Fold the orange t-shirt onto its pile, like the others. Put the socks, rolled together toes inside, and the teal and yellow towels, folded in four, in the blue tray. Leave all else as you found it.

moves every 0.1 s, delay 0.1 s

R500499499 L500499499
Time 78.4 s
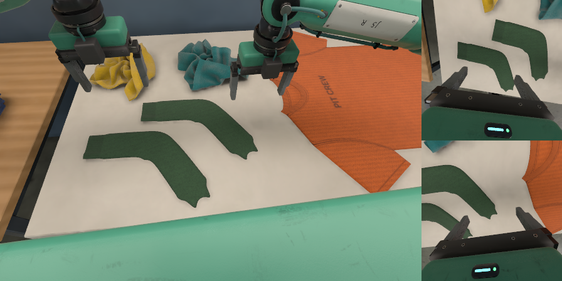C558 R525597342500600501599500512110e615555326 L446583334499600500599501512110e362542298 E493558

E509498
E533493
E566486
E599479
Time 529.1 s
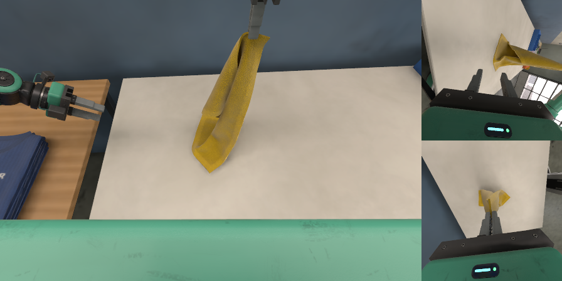C557 R519566357500600500500500400003e603524319 L413627352579560510560420500043e338577260 E500557

hold
hold
hold
hold
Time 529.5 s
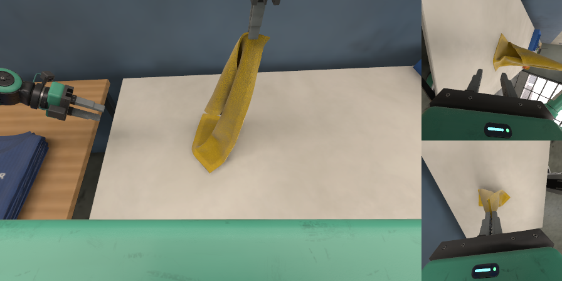C557 R519566357500600500500500400003e603525319 L413627352579560510560420500043e338577260 E500557

hold
hold
hold
hold
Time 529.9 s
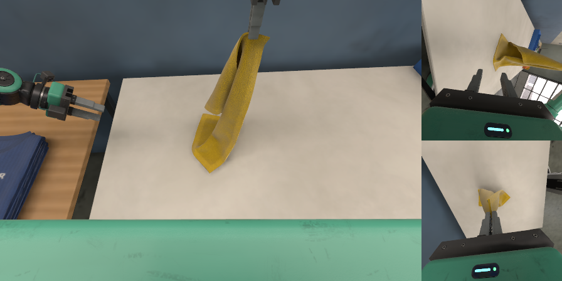C557 R519566357500600500500500400003e603525319 L413627352579560510560420500043e338577260 E500557

hold
hold
hold
hold
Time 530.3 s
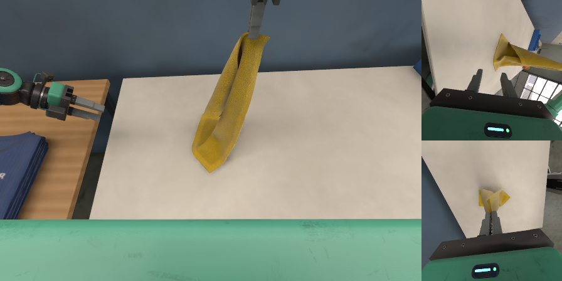C557 R519566357500600500500500400003e603525319 L413627352579560510560420500043e338577260 E500557

hold
hold
hold
hold
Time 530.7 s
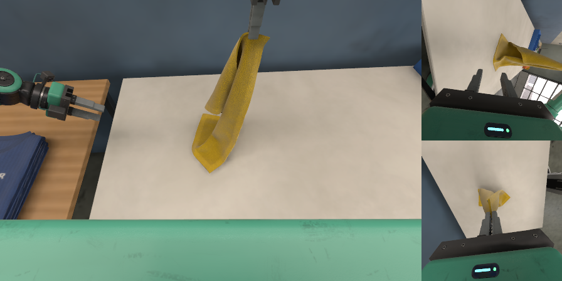C557 R519566357500600500500500400003e603525319 L413627352579560510560420500043e338577260 E500557

hold
hold
hold
hold
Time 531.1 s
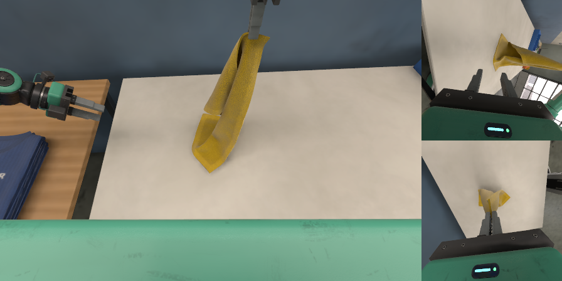C557 R519566357500600500500500400003e603525319 L413627352579560510560420500043e338577260 E500557

hold
hold
hold
hold
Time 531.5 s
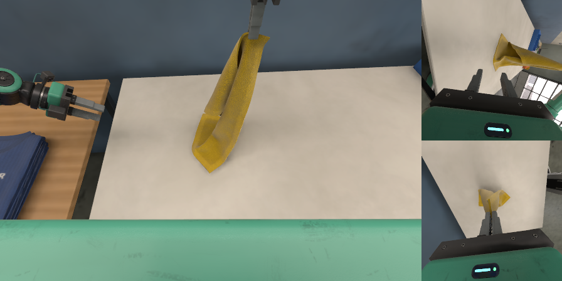C557 R519566357500600500500500400003e603525319 L413627352579560510560420500043e338577260 E500557

hold
hold
hold
hold
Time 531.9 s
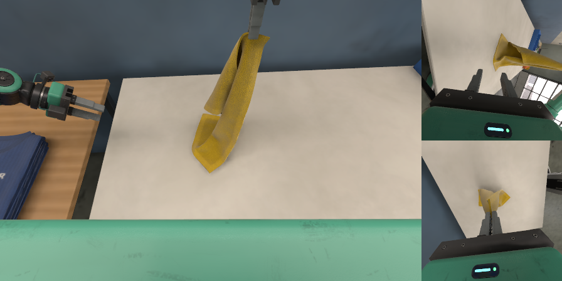C557 R519566357500600500500500400003e603525319 L413627352579560510560420500043e338577260 E500557

hold
hold
hold
hold
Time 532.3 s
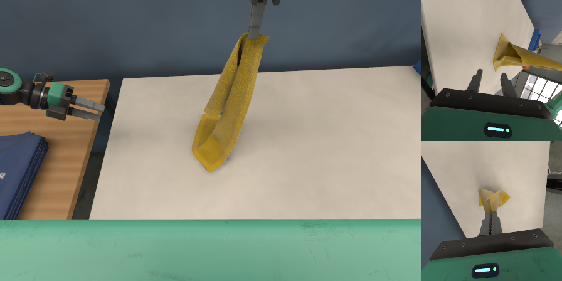C557 R519566357500600500500500400003e603525319 L413627352579560510560420500043e338577260 E500557

hold
hold
hold
hold
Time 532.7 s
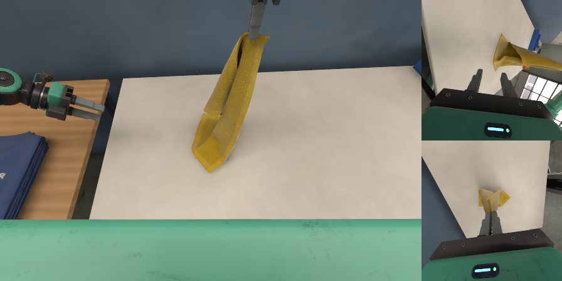C557 R519566357500600500500500400003e603525319 L413627352579560510560420500043e338577260 E500557

hold
hold
hold
hold
hold
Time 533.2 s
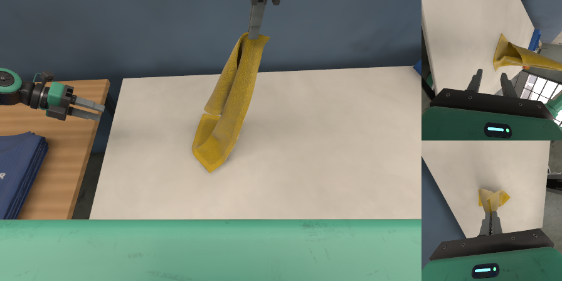C557 R519566357500600500500500400003e603525319 L413627352579560510560420500043e338577260 E500557

hold
hold
hold
R489499503500507500500
R477499507500515500500
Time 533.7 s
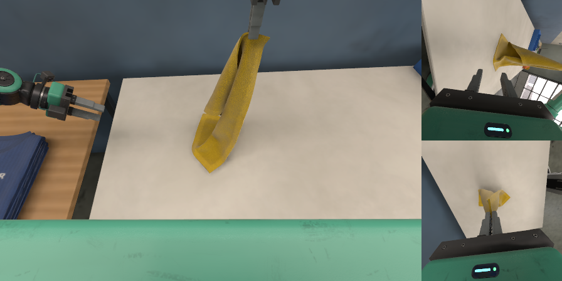C557 R519566357500600500500500400003e603525319 L413627352579560510560420500043e338577260 E500557

R471499509500518500500
R472499509500518500500
R474499508500518500500
R474499508500518500500 L502498498
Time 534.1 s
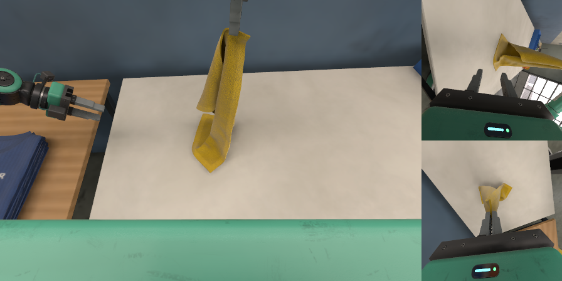C557 R508566361501600500476500403003e592522324 L413627352580560510560420500043e338577260 E500557

R473499508501518500500e470493506
R473499509501518500500
R473499509501518500500
R473499509500518501500
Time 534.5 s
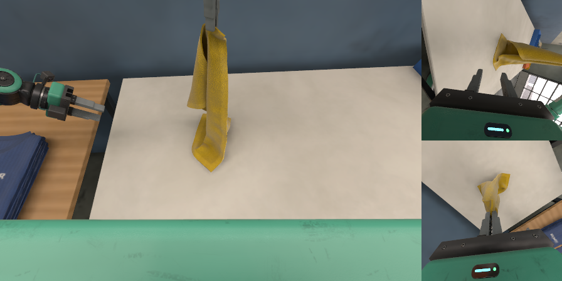C557 R496566365501600500450500413003e580520326 L413627352579560510560420500043e338576260 E500557

R473499509500518501500
R474499508501518500500
R474499508501518500500
R473499508500518500500
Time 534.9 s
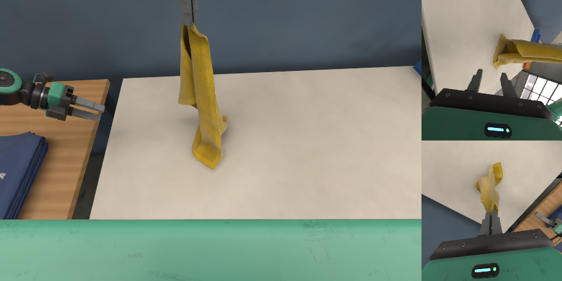C557 R483566370500600500429500430003e567519328 L413627352579560510560420500043e338577260 E500557

R473499509500518500500
R473499509501518500500
R474499508501518500500
R476499507501517500500
